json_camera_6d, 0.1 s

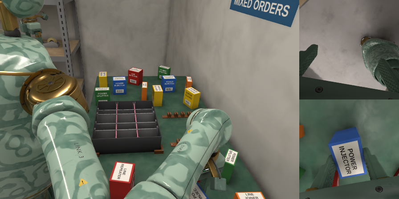R 112 238 551, -5 87 50, -92 15 -36, 49. L -570 -264 1064, -5 87 50, 75 36 -56, 110. Base. Camera 558, 5 -87 -49
{"right": {"position": [0.112, 0.238, 0.551], "rotation": [0.389, 0.476, -0.789, -0.920, 0.150, -0.363], "gripper": 0.049}, "left": {"position": [-0.570, -0.264, 1.064], "rotation": [0.662, -0.342, 0.666, 0.748, 0.362, -0.557], "gripper": 0.110}, "base": [0.000, 0.000, 0.000]}

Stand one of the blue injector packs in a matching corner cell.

{"right": {"position": [0.111, 0.209, 0.541], "rotation": [0.413, 0.472, -0.779, -0.909, 0.163, -0.383], "gripper": 0.044}, "left": {"position": [-0.570, -0.264, 1.064], "rotation": [0.662, -0.343, 0.666, 0.748, 0.362, -0.557], "gripper": 0.110}, "base": [0.000, 0.000, 0.000]}
